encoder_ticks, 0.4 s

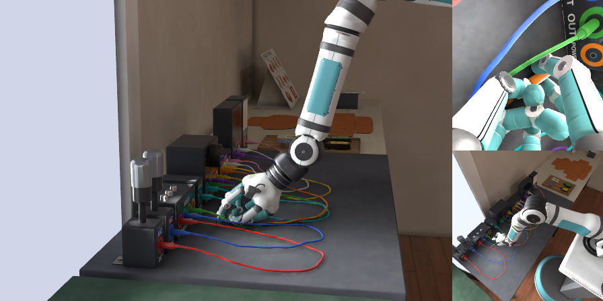R joints -22 71 93 29 -30 61, 696 189 2, 70 2 -72, 25 -94 22, 17, tips 0 12 127, 20 -7 148, 12 18 148, 13 -9 105, 22 8 82. Torso joints 813. Base. Camera 407 1730 519, 18 -96 -21, -98 -19 0
1801,2850,3111,2374,1710,2742,17,0,12,127,20,-7,148,12,18,148,13,-9,105,22,8,82,813,0,0,2048

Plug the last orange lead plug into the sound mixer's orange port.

1802,2855,3107,2377,1713,2738,19,0,28,100,2,0,142,3,1,142,12,-17,93,20,6,94,812,0,0,2048
